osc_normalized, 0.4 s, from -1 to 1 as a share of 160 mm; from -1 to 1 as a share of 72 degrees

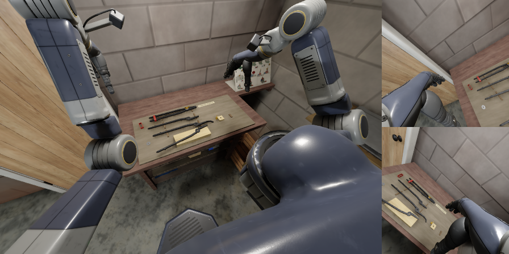R 407 -431 393, 0 0 -100, 100 0 0, 96, tips 15 -12 123, 21 106 124, 4 106 125, -13 107 122, -28 104 102. L 579 1 435, 0 0 -100, -100 0 0, 96, tips 15 12 123, 21 -106 124, 4 -106 125, -13 -107 122, -28 -104 102. Base. Camera 100 -41 668, 55 -32 -77, -51 -86 0

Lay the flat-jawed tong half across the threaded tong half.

[-0.003, 0.011, 0.005, 0.000, 0.000, 0.000, -1.00, 0.000, 0.000, 0.000, 0.000, 0.000, 0.000, 0.000, 0.000, 0.000, 0.000, 0.000, 0.000, 0.000, 0.000, 0.000, -0.003, 0.011, 0.001, 0.000, 0.000, 0.000, -1.00, 0.000, 0.000, 0.000, 0.000, 0.000, 0.000, 0.000, 0.000, 0.000, 0.000, 0.000, 0.000, 0.000, 0.000, 0.000, 0.017, -0.041, -0.007]
